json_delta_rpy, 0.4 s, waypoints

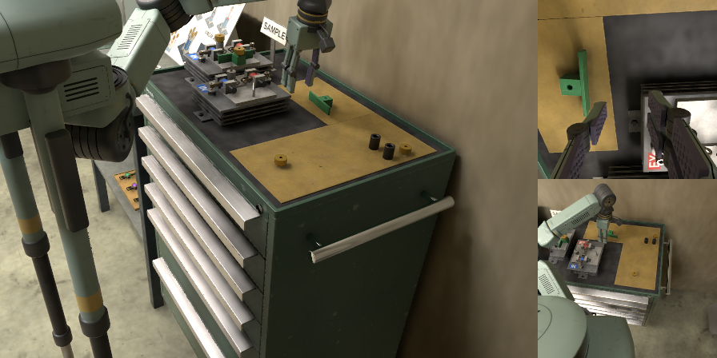R 694 -63 79, 3 16 -99, -97 23 1, 45. Base. Camera -111 -817 545, 57 60 -56, 74 -67 5

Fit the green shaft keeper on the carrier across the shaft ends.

{"arm": {"position": {"x": 71.8, "y": -22.0, "z": -32.0}, "rotation": {"roll": -9.0, "pitch": 1.8, "yaw": -4.1}}, "base": {"forward": -0.1, "left": -0.1, "turn_left": 0.0}}
